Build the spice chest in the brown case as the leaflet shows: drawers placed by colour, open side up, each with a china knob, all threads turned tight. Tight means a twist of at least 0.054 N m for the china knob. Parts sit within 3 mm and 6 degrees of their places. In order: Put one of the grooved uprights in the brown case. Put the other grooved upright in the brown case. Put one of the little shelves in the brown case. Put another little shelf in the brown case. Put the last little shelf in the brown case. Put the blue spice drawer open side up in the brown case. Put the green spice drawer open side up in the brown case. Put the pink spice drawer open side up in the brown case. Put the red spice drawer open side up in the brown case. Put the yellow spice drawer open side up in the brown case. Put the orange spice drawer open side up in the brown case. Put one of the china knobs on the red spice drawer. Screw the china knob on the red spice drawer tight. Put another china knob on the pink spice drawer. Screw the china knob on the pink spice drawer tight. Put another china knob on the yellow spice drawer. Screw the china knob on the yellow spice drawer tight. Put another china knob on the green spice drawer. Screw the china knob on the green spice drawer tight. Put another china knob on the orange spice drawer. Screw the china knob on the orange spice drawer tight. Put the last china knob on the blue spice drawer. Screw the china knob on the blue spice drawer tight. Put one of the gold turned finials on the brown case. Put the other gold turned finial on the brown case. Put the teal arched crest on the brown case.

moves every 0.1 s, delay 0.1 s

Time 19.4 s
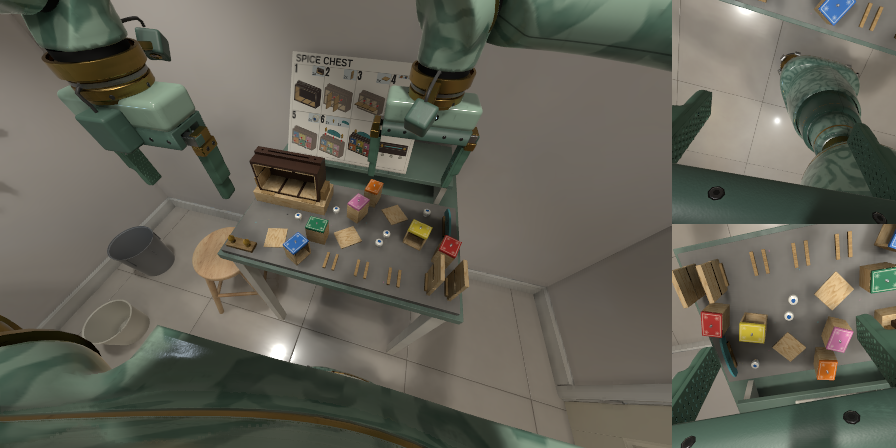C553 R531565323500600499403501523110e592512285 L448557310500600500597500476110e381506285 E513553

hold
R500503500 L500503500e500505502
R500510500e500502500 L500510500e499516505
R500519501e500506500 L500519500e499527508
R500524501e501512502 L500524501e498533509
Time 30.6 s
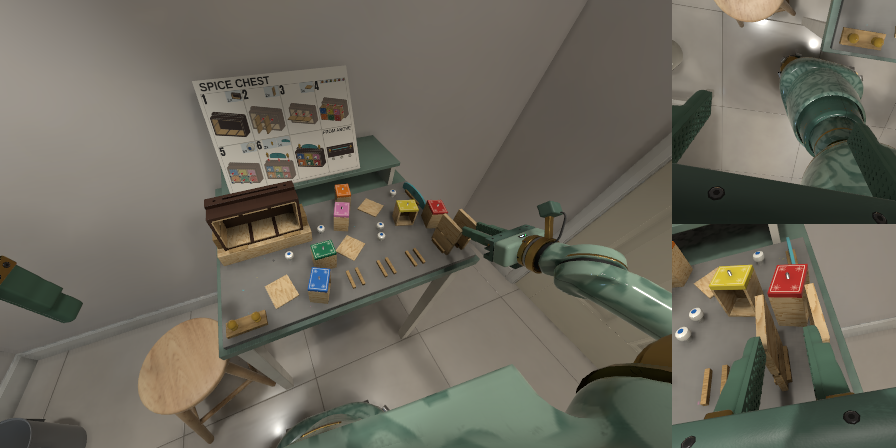C548 R583605339470547583594500534032e630568230 L419558269500600500596500526110e368515219 E484548

R492506479
R495502488
hold
hold
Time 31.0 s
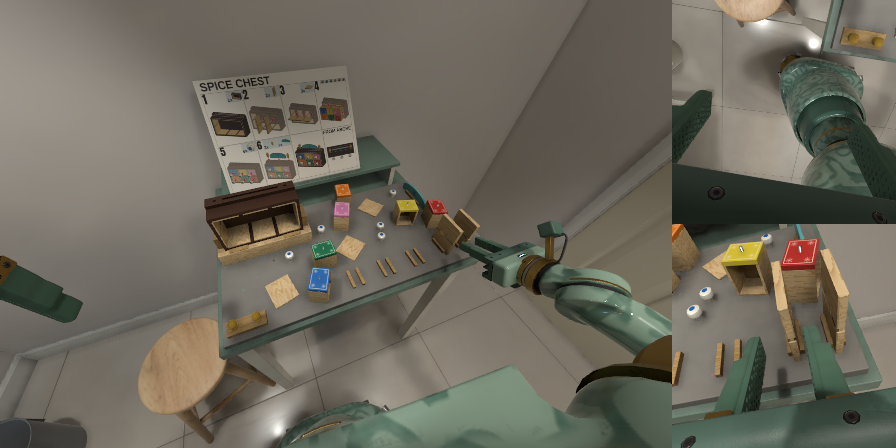C548 R580608332470547583594500534032e626571221 L419558269500600500596500526110e368515219 E484548

hold
R498504510
R495509520
R494510522499500501500
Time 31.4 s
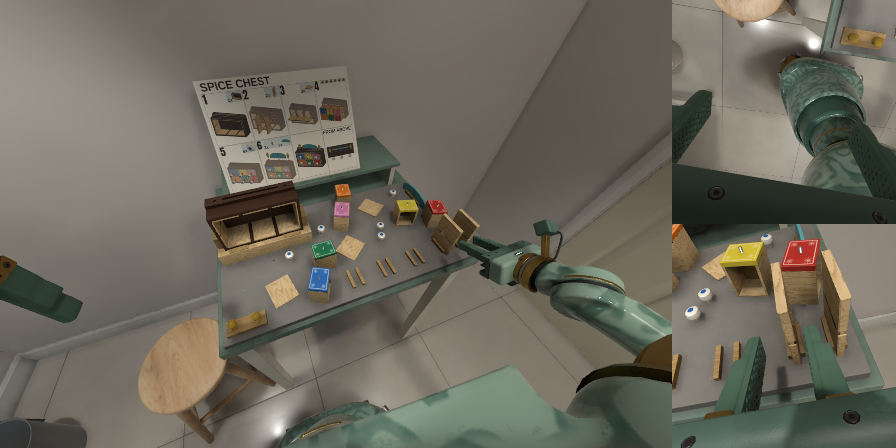C548 R579609335469547583594500534032e626572223 L419558269500600500596500526110e368515219 E484548

R495509518
R495508515
R495507513
R497504508
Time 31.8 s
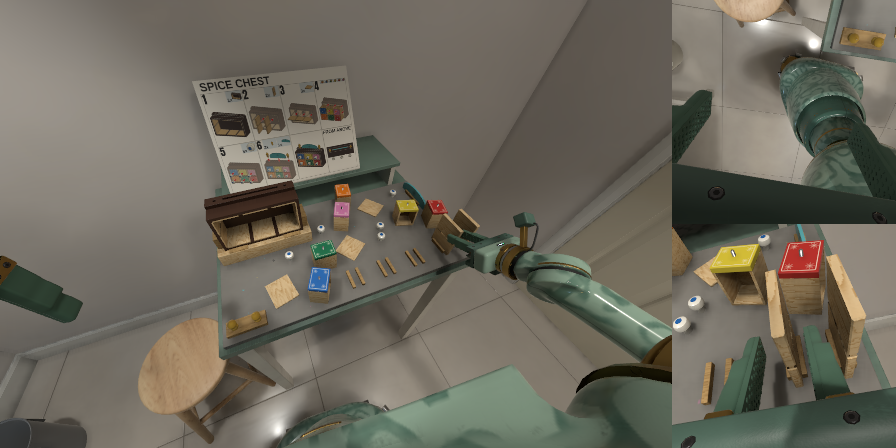C548 R577613343469547583594501534032e626577232 L419558269500600500596500526110e368515219 E484548

hold
hold
R500499499500500500468
R500500500
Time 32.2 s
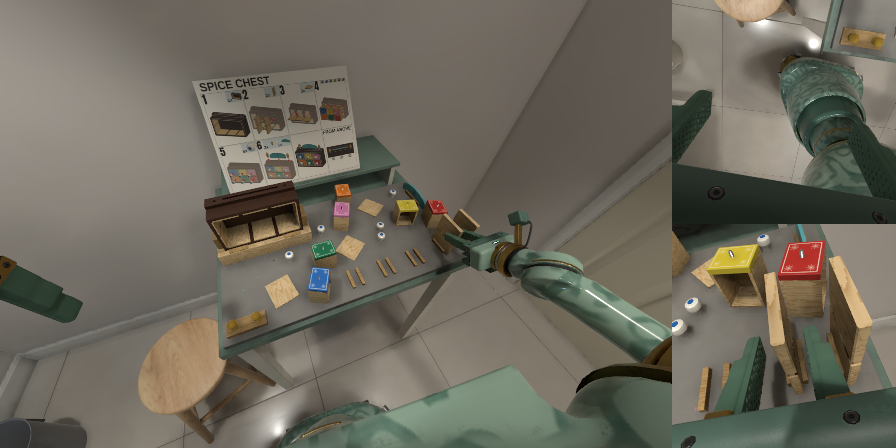C548 R577613344469547583594501535027e625578234 L419558269500600500596500526110e368515219 E484548

hold
hold
R500500500
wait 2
R499489501e502498500
R496477503e504495504
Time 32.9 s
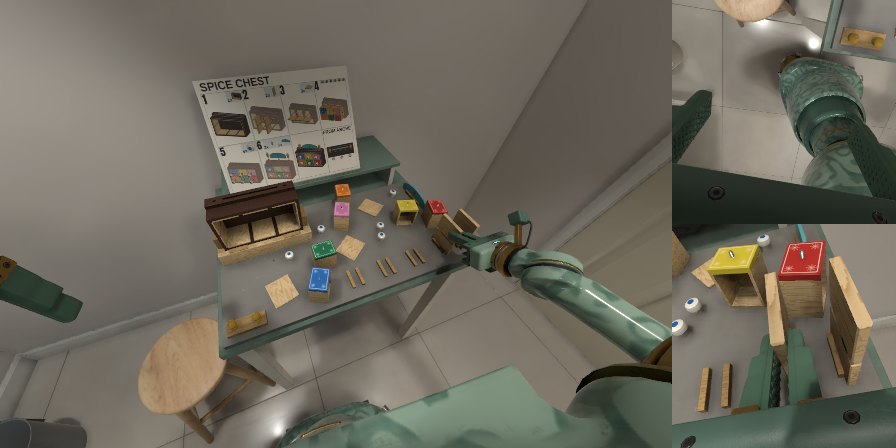C548 R577613344469547583594501535008e625578234 L419558269500600500596500526110e368515219 E484548

R486467509e503499516
R475462516501500500500
R464460521
R456460522502500501500e494508554
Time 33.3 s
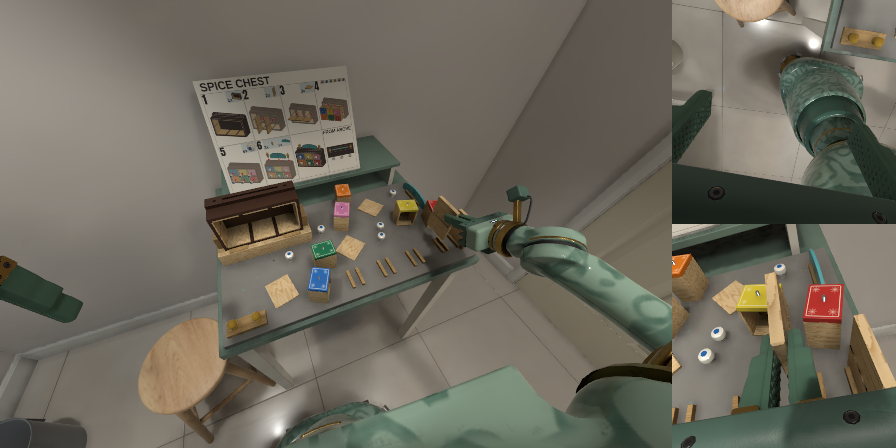C548 R569599349469547583594501534008e626578241 L419558269500600500596500526110e368515219 E484548

R450461520e487510560
R446463516502500501500e477513563
R442468511502500501500e463521561
R438473506502499501500e448528556
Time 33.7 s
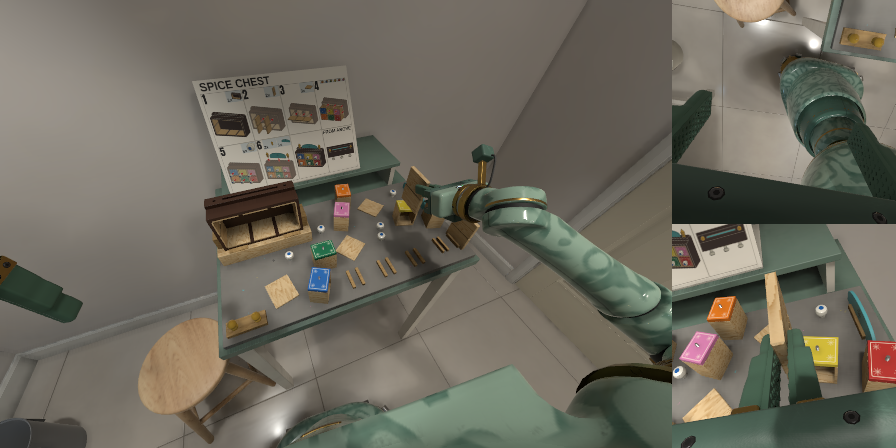C548 R551585356469545584594501534008e620583266 L419558269500600500596501526110e368515219 E484548

R434479499502499501500e437530548
R433485492502499501500e431528538
R434494483e430526523
R435502477502500500500e432524510
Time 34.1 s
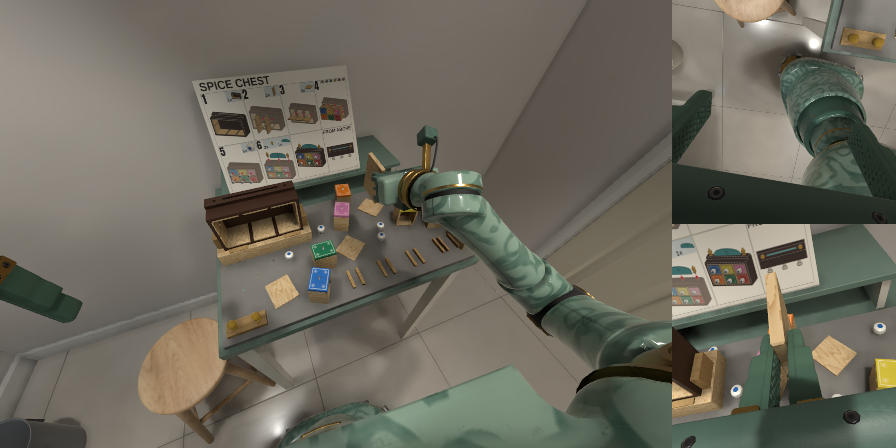C548 R520576356468542585594501535008e596595286 L419558268500600500596501526110e368515219 E484548

R440510472502500501500e442522498
R443517467502499501500e450520489
R448524465e459517483
R452528464501500500500e467514480
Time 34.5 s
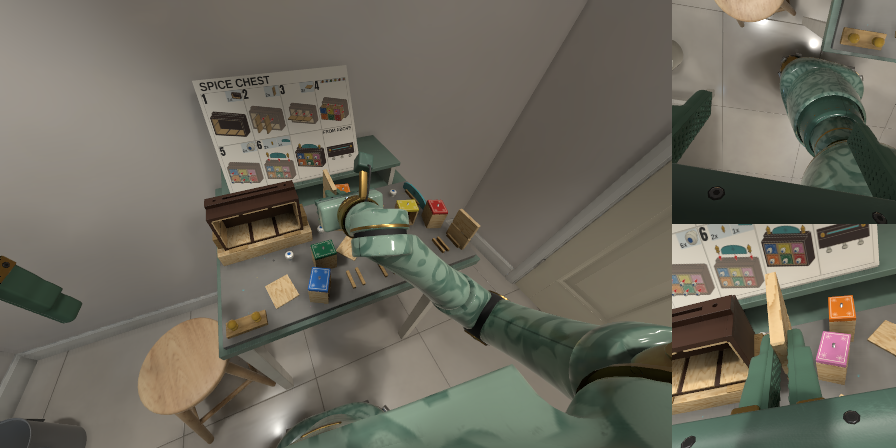C548 R495581343468540586594500535008e570604287 L419558268500600500596500526110e368515219 E484548

R455532464e473511480
R459533468
R465532477500499500500
R472527488
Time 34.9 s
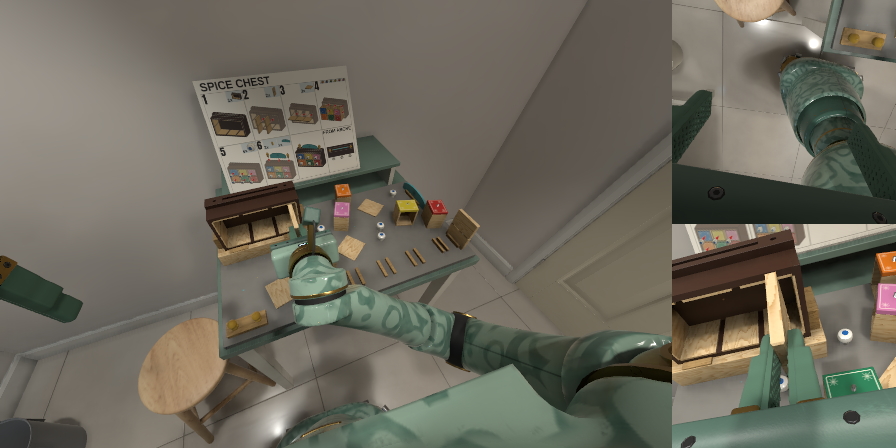C548 R476595330469539586594500534008e557609279 L419558269500600500596500526110e368515219 E484548

R479518501
R485511509
R492505509
hold
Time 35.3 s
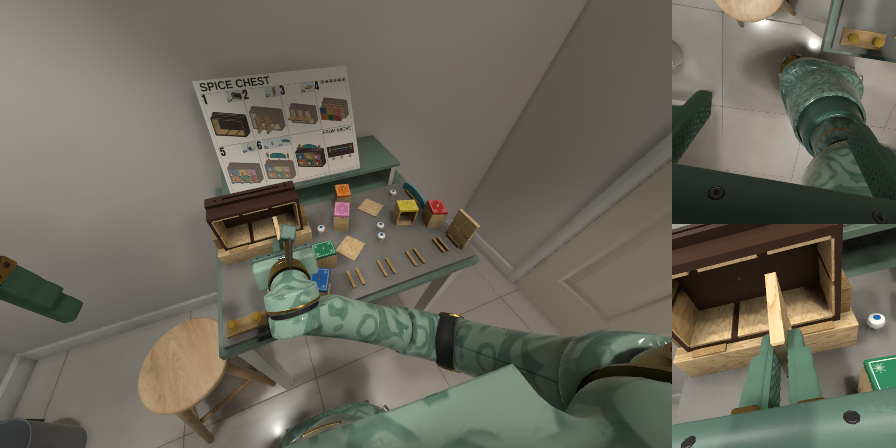C548 R468602330468539586594500534008e552609279 L419558269500600500596500526110e368515219 E484548

hold
hold
R498496501500500501500
R496493502500499501500
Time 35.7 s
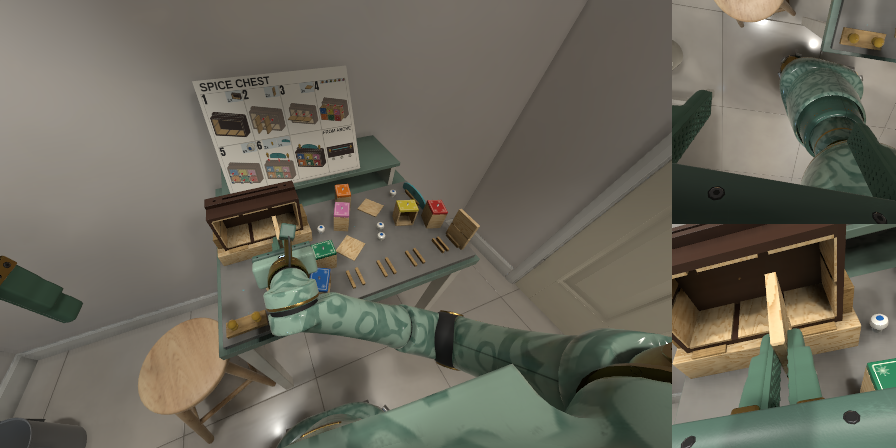C548 R468602331468540586594500535008e552609280 L419558269500600500596500526110e368515219 E484548

R496494504
R497497506
R498499507
R498500507
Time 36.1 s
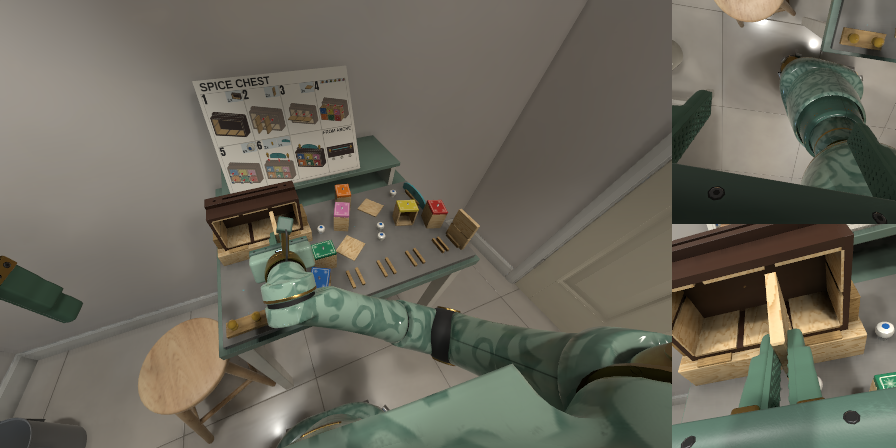C548 R466600333467539586594501535008e550608281 L419558269500600500596500526110e368515219 E484548

R497500506499500500500
R498500505498500500500
R498500506497500499500
R497500507496500499500
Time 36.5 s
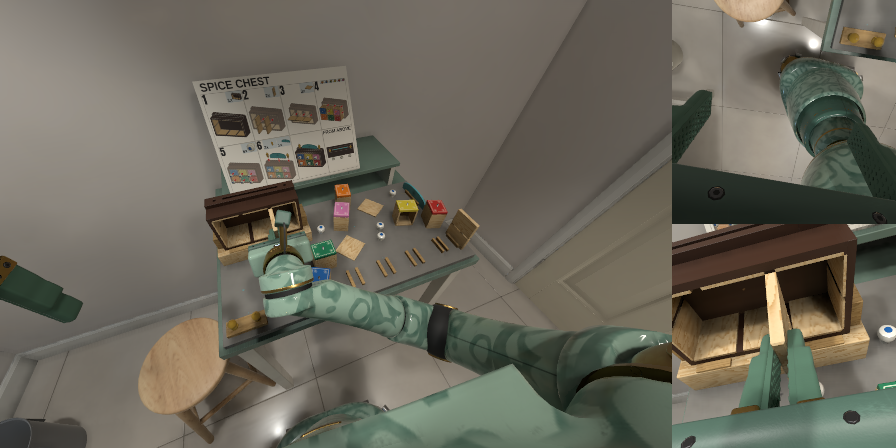C548 R465600335467542585594501535008e549607283 L419558269500600500596500526110e368515219 E484548

R498500506
hold
hold
hold
R502502497500500500500
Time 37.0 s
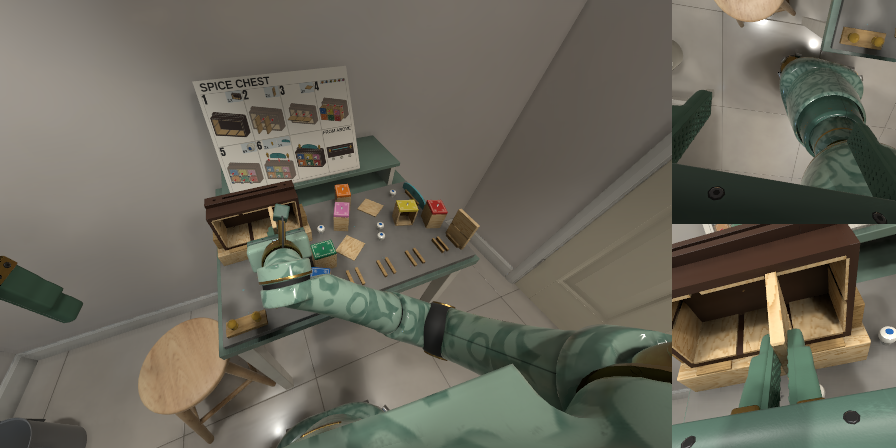C548 R465600337468544584594501535008e547607283 L419558269500600500596500526110e368515219 E484548

R504502491502500501500
R505501486503500501500
R505500485503500501500
R504499490
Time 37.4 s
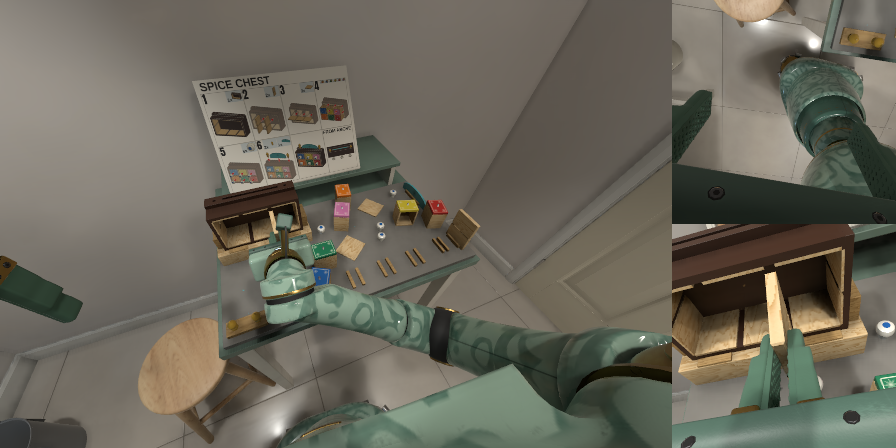C548 R466600332467541585593501536008e550608281 L419558269500600500596500526110e368515219 E484548

hold
R500500500
hold
R500499500
